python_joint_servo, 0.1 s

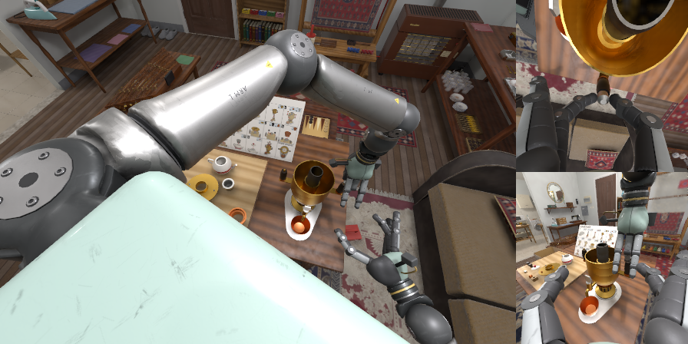R joints -28 30 -3 120 -36 12 107, 409 -95 309, 58 81 -9, 81 -58 1, 103, tips 0 -61 145, 23 102 130, 0 60 147, -23 102 129. L joints 92 -2 -120 66 -63 13 11, 573 -18 243, 0 0 -100, 87 49 0, 16, tips 0 20 145, 23 -86 142, 0 -14 146, -23 -87 142. Torso joints 901. Base. Head 35 58. Camera 108 35 872, 43 31 -85, 57 -82 0
right.servo_j([-0.491, 0.518, -0.048, 2.093, -0.636, 0.208, 1.876])
right.gripper.move(0.103)
right.move_thumb(0.000, -0.061, 0.145)
right.move_index(0.023, 0.102, 0.130)
right.move_middle(0.000, 0.060, 0.147)
right.move_ring(-0.023, 0.102, 0.129)
left.servo_j([1.602, -0.038, -2.095, 1.153, -1.095, 0.232, 0.184])
left.gripper.move(0.016)
left.move_thumb(0.000, 0.020, 0.145)
left.move_index(0.023, -0.086, 0.142)
left.move_middle(0.000, -0.014, 0.146)
left.move_ring(-0.023, -0.087, 0.142)
torso.move(0.901)
base.move(0.000, 0.000, 0.000)
head.move(0.610, 1.013)

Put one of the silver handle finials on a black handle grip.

right.gripper.move(0.104)
right.move_middle(0.000, 0.060, 0.146)
right.move_ring(-0.023, 0.103, 0.129)
left.servo_j([1.643, -0.013, -2.068, 1.204, -1.124, 0.239, 0.194])
left.gripper.move(0.034)
left.move_thumb(0.000, 0.029, 0.145)
left.move_index(0.023, -0.092, 0.138)
left.move_middle(0.000, -0.025, 0.146)
left.move_ring(-0.023, -0.094, 0.137)
